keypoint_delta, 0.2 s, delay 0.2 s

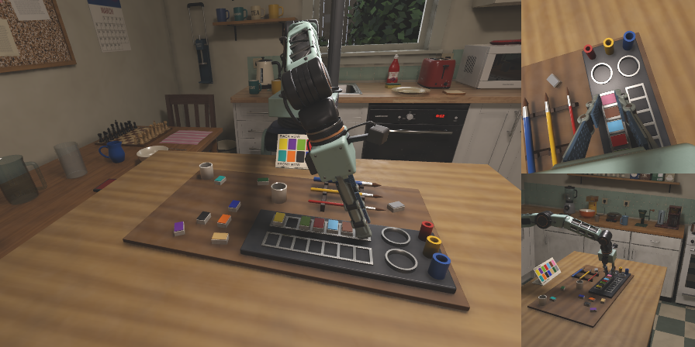R 183 325 423, 39 91 -12, -29 0 -96, 31. Base. Camera 383, -2 45 89, 100 4 0

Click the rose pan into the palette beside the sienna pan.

R501513499491500473508501532 B500500500
